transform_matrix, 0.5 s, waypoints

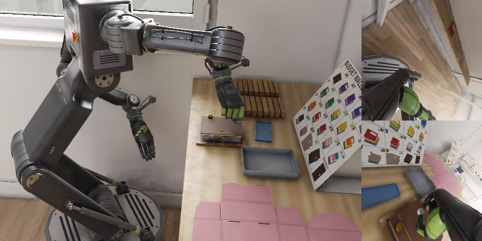R 383 -326 851, 1 0 -100, 0 -100 0, 7, tips 18 32 106, 18 61 108, 7 45 62, -10 42 56, -22 42 51. L 175 -23 607, -40 -91 -8, -52 16 84, 96, tips 15 12 123, 21 -106 124, 4 -106 125, -13 -107 122, -28 -104 102. Base. Camera -338 -1427 1616, 37 78 -51, 91 -41 3
right matrix: 1.000 0.001 0.010 0.383 0.001 -1.000 0.005 -0.326 0.010 -0.005 -1.000 0.851; gripper: 0.007; thumb: 0.018 0.032 0.106; index: 0.018 0.061 0.108; middle: 0.007 0.045 0.062; ring: -0.010 0.042 0.056; little: -0.022 0.042 0.051
left matrix: 0.755 -0.521 -0.398 0.175 -0.374 0.156 -0.914 -0.023 0.538 0.839 -0.077 0.607; gripper: 0.096; thumb: 0.015 0.012 0.123; index: 0.021 -0.106 0.124; middle: 0.004 -0.106 0.125; ring: -0.013 -0.107 0.122; little: -0.028 -0.104 0.102
base: 0.000 0.000 0.000

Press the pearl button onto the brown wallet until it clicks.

right matrix: 1.000 -0.010 0.001 0.326 -0.010 -1.000 0.000 -0.334 0.001 0.000 -1.000 0.839; gripper: 0.000; thumb: 0.018 0.036 0.104; index: 0.019 0.054 0.104; middle: 0.007 0.044 0.063; ring: -0.011 0.042 0.056; little: -0.021 0.042 0.051
left matrix: 0.755 -0.521 -0.397 0.175 -0.374 0.155 -0.914 -0.023 0.538 0.839 -0.078 0.607
